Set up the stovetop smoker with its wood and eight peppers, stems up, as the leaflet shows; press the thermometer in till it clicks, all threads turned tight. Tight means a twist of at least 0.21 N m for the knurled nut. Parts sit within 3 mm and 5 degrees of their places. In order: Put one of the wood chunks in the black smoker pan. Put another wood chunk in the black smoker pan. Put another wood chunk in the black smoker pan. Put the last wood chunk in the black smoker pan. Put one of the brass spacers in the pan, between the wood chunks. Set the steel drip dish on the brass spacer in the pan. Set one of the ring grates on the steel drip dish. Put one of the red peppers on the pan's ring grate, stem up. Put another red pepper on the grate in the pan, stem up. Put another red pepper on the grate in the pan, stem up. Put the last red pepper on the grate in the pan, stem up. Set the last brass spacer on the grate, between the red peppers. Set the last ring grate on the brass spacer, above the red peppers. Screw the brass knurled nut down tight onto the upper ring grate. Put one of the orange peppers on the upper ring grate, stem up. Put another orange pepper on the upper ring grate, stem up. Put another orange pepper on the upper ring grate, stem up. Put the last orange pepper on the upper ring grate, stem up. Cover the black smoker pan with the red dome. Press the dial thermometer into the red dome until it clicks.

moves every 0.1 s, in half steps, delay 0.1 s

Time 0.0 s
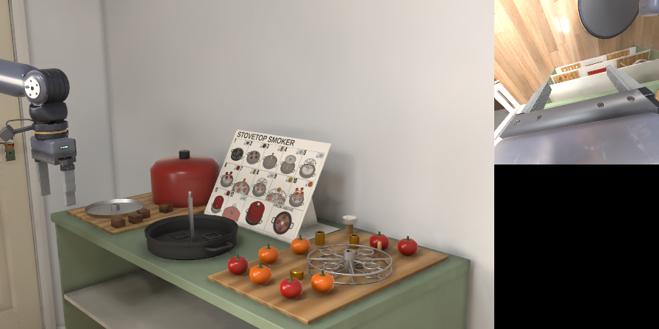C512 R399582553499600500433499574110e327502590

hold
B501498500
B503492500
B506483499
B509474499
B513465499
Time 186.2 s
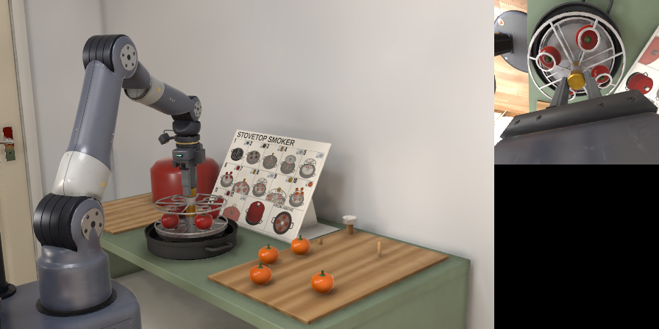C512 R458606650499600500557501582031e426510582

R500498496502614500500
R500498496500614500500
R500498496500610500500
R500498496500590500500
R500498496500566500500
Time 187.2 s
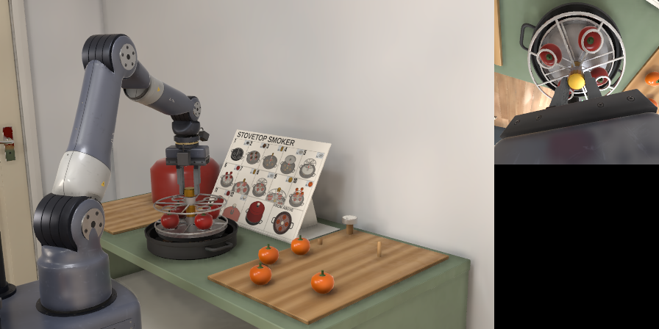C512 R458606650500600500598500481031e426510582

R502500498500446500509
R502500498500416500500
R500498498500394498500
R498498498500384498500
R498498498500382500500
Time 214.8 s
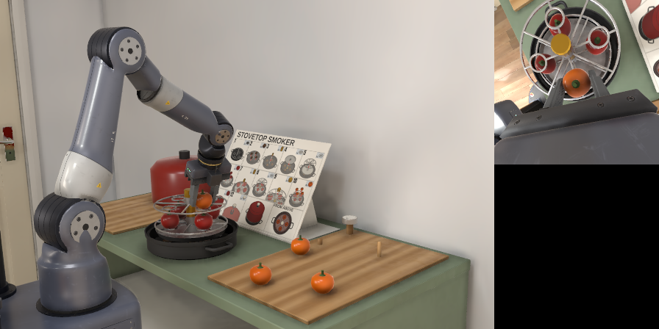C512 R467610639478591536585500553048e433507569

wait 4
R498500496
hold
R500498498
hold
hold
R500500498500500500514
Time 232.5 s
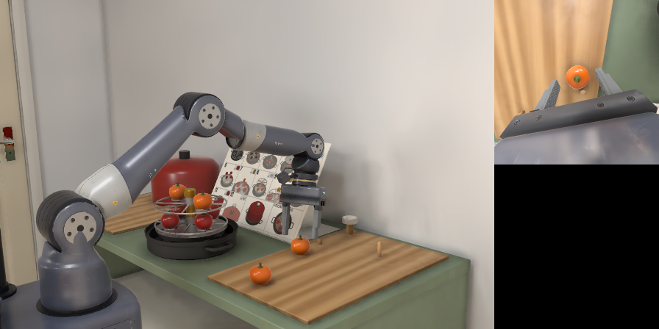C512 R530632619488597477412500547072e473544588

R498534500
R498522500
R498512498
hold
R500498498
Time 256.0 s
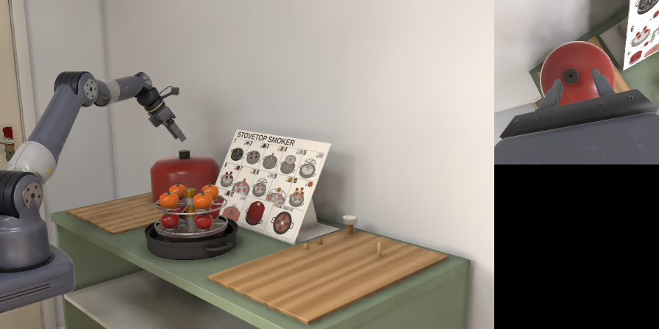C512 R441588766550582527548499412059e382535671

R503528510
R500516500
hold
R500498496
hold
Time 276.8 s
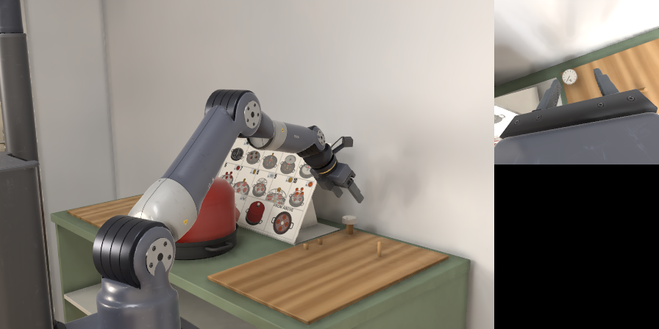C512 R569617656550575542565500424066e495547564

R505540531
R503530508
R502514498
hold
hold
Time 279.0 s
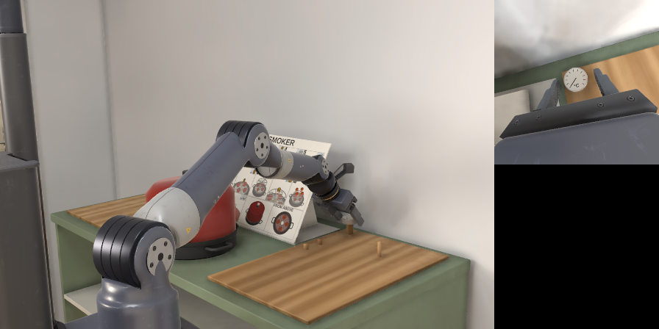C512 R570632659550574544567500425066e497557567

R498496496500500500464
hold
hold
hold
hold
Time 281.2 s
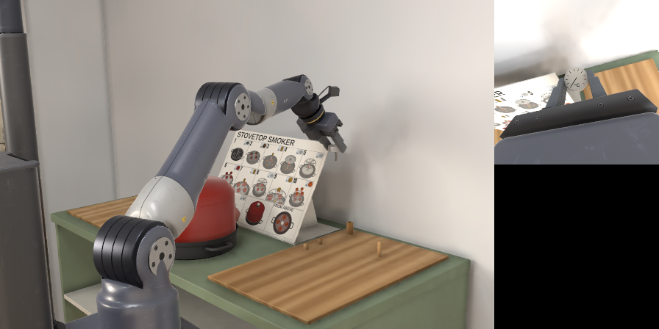C512 R555576657550574545567500425042e482530556

R379474487
R379486487500502502500
R379492485
R379494485
R377494485500502500500
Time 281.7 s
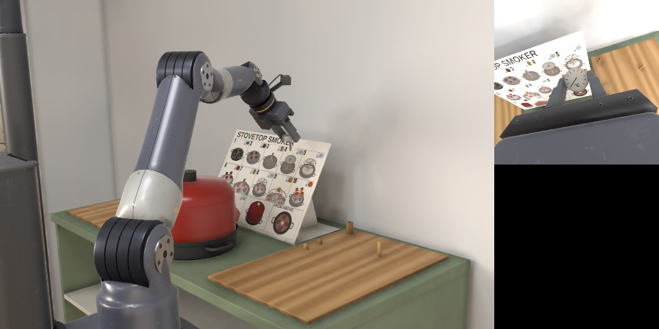C512 R522571654551574544566500424042e465516548

R377496487
R377496487
R379496485500502502500
R375496485
R379496485
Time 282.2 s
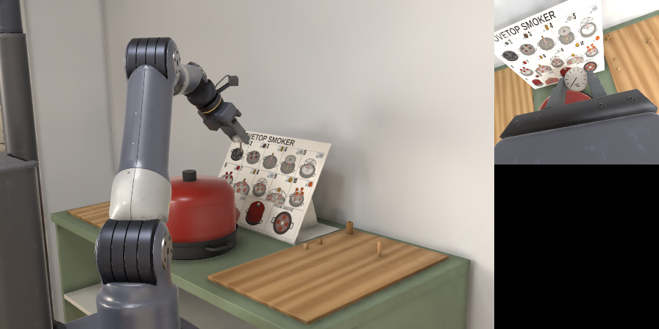C512 R485570651551574543564500423042e451511542

R379496487
R379498487500502502500
R387504488
R397512489
R423526491500500500500
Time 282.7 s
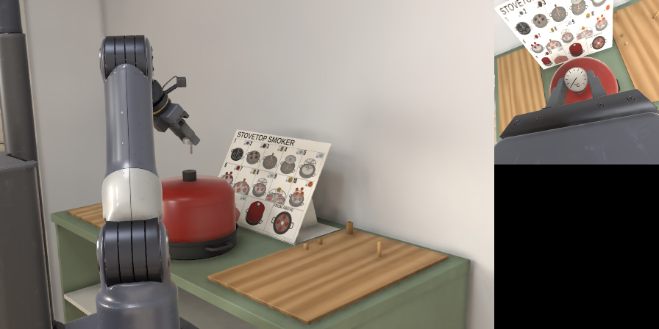C512 R454571648552574542563500423042e440512541

R450538493
R480536496
R494530497
R500516498
R502504498
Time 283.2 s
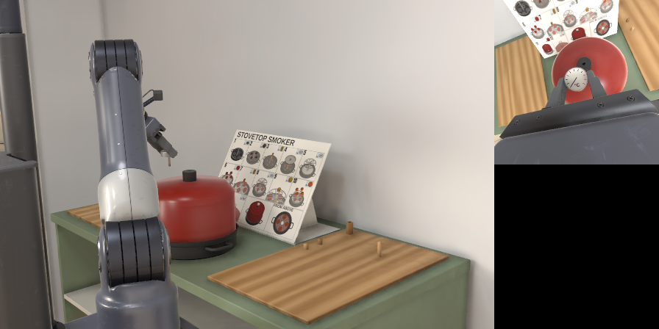C512 R447579647552574542563500423042e437513543

hold
hold
hold
hold
hold
R502498498
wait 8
R512498501
R526500504
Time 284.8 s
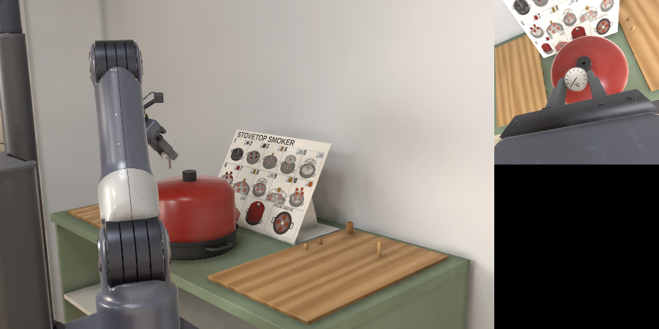C512 R447579647552574542563500423042e438513543

R535500509
R537500511
R537500509
R537500509
R530504507
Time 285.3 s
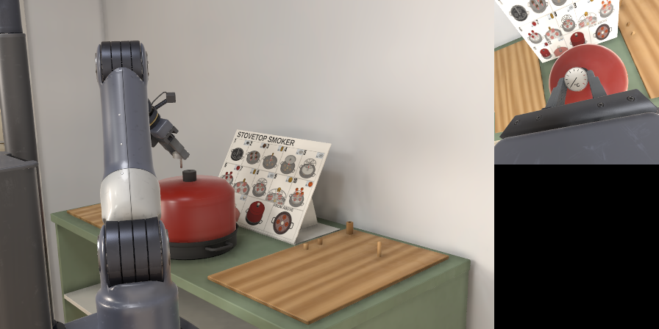C512 R457580650552575542563500423042e441514545

R516510503
R506508499
hold
hold
hold
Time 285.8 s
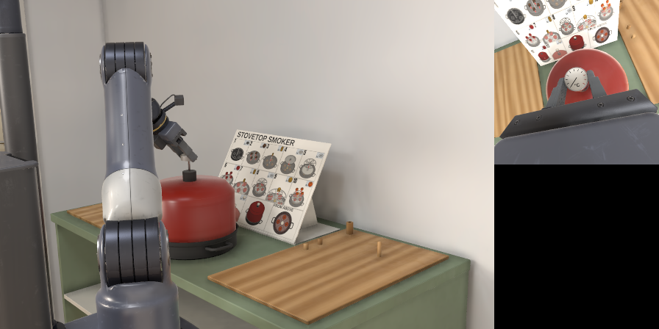C512 R460582651552575542563500423042e442514546

hold
R500500498
R500502498
R500506498
R500508498
R502510498
R502510498
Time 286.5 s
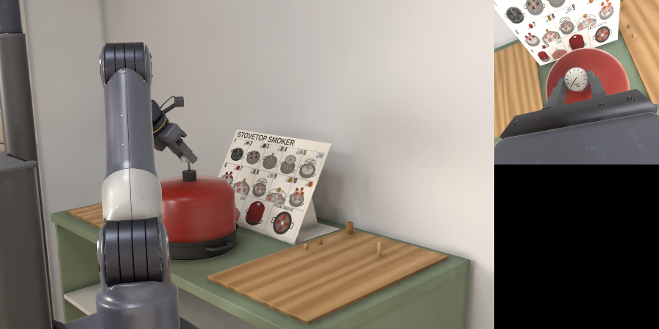C512 R460583651552575542563500423042e442515547

R500512498
R500512498
R500514498
R500514498
R500514498
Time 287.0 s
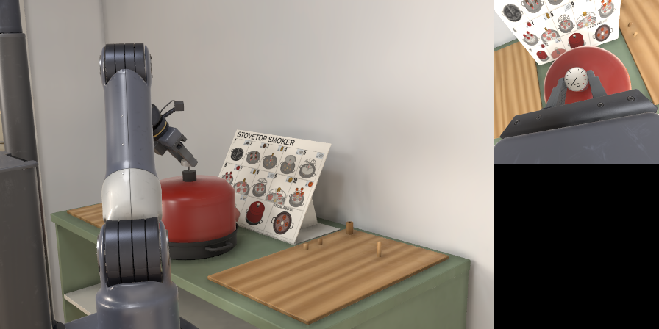C512 R460586651552574542563500423042e442515547

R500512498
R502516498
R502520500
R502524500
R502524500
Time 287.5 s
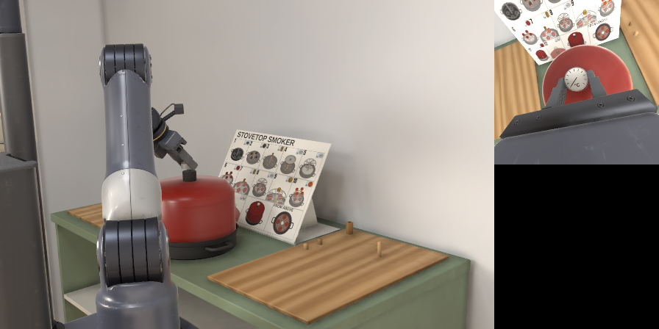C512 R460588651552574543563500423042e441516548

R502518500
R502518500
R502520500
R502500500500500500500
hold
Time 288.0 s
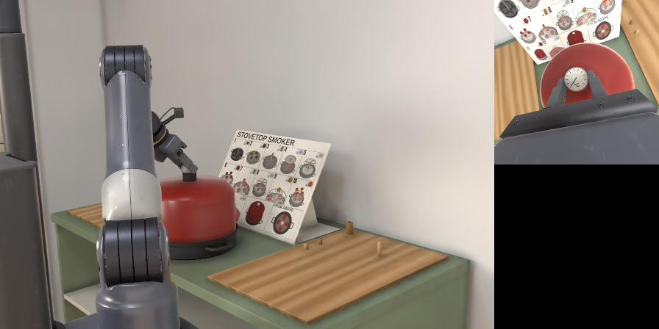C512 R460590651552573543563500423042e441516548

hold
R502500498500500502500
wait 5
R502498498
hold
hold
R502496498
hold
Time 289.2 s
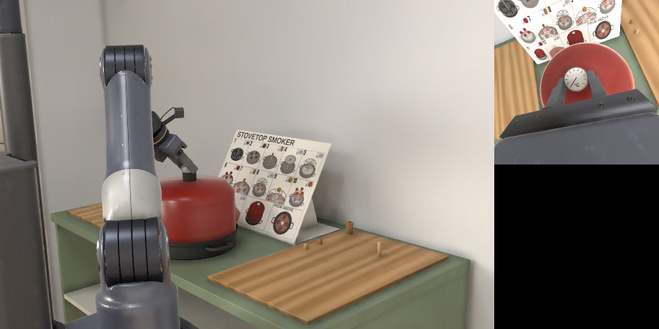C512 R460590651552574543563500423042e441516548

hold
hold
R500496498
hold
hold
R500498498
R500500498
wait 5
R500502498
hold
hold
R500498498
hold
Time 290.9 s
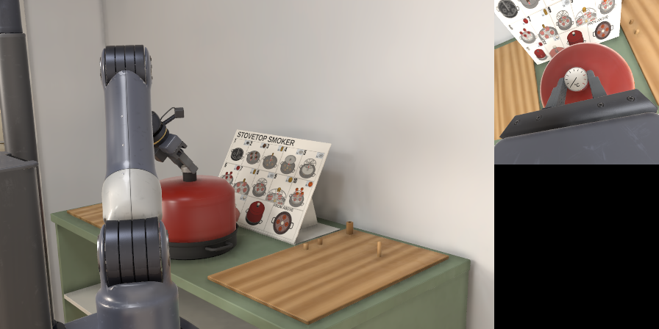C512 R460590651552574543563500422042e441516548

hold
hold
R500498498500500500519
hold
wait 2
R502494498
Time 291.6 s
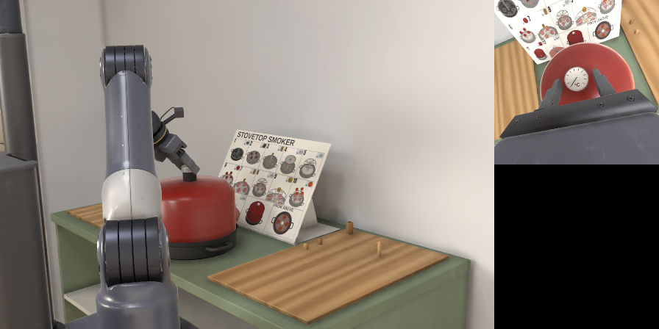C512 R459590651552574542563500422061e441516548

R500480498500500502500
R501462492500500502505
R500446480
R498440456500500500508
R495446417
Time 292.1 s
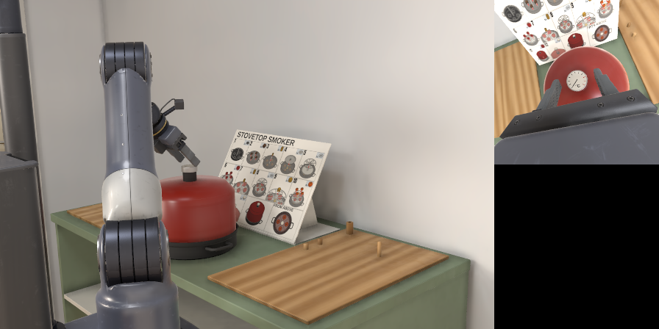C512 R459581649552574542563500423070e442512542

R494460389500500500504
R493474383
R493486401
R498492430
R500496458
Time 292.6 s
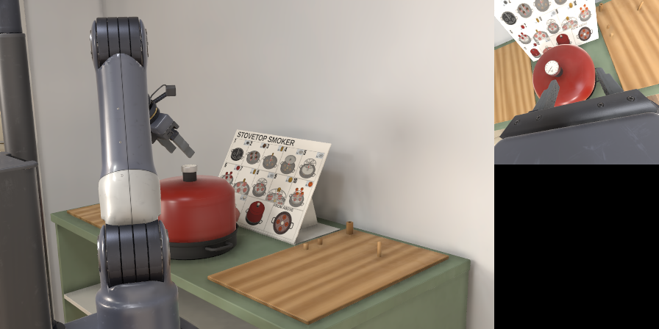C512 R458573622552574543563501423075e445502518

hold
hold
R502500498
hold
hold
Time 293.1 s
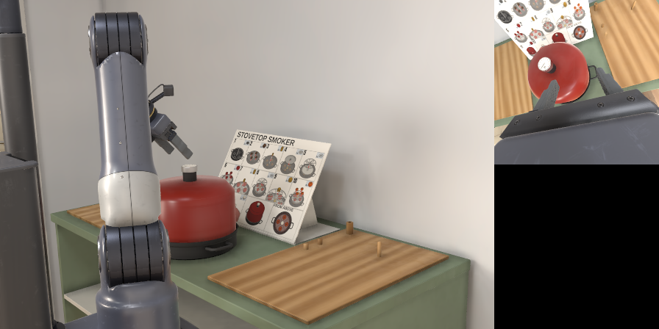C512 R457573619552574542563500423075e445502516

hold
hold
hold
hold
hold
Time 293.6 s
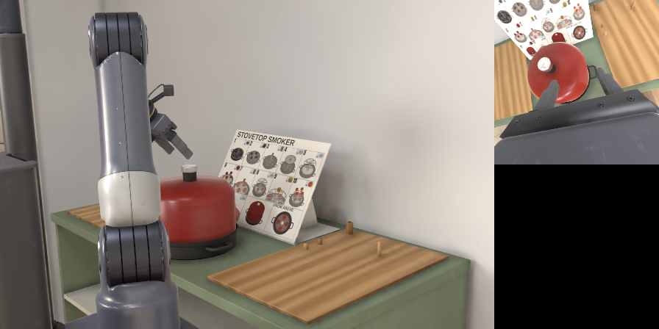C512 R457573619552574542563500423075e445502516

hold
hold
hold
hold
hold
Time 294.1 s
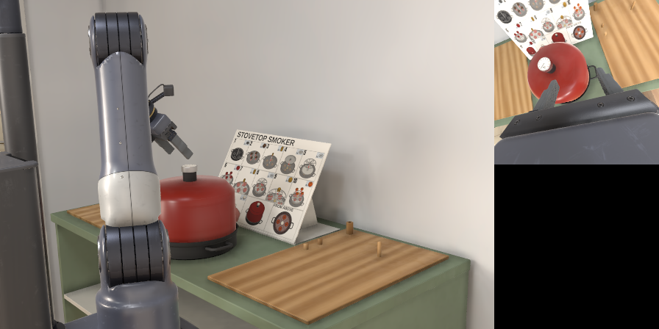C512 R457573619552574542563500423075e445502516

done
